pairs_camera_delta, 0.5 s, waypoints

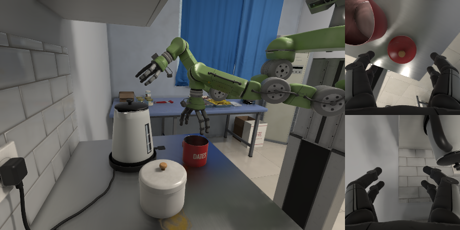R -150 -177 833, -74 67 -9, 36 29 -89, 89, tips 18 -53 147, 18 53 147, -18 53 147, -18 -53 147. L 102 57 814, -4 96 28, -62 -25 74, 121, tips 18 69 147, 18 -69 147, -18 -69 146, -18 69 146. Camera 1364, 4 -96 -29

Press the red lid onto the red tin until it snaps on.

R: position x=+0 y=+0 z=-1 grip=+1 thumb thumb_x=+0 thumb_y=+0 thumb_z=+0 index index_x=+0 index_y=+0 index_z=+0 middle middle_x=+0 middle_y=+0 middle_z=+0 ring ring_x=+0 ring_y=+0 ring_z=+0 | L: position x=-2 y=+31 z=+10 rotation rx=+0.3 ry=+0.1 rz=-0.2 grip=-1 thumb thumb_x=+0 thumb_y=+0 thumb_z=+0 index index_x=+0 index_y=+0 index_z=+0 middle middle_x=+0 middle_y=+1 middle_z=+1 ring ring_x=+0 ring_y=-1 ring_z=+0
